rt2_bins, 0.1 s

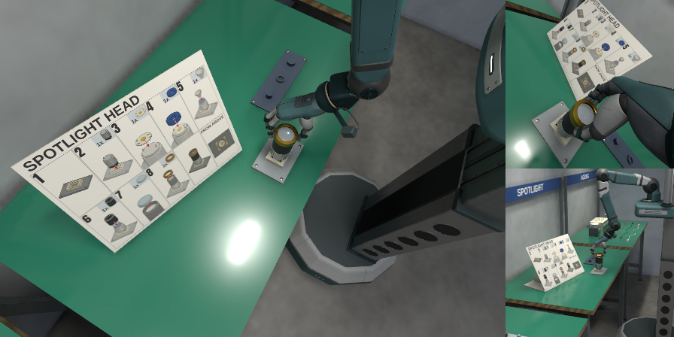R 391 146 133, -1 8 -100, 97 26 1, 53, tips 14 11 124, 24 80 126, 6 79 125. Camera 345 534 757, 11 -39 -92, -89 -45 8

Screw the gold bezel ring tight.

0 128 127 128 153 129 97 152 128 128 128 128 128 128 128 128 128
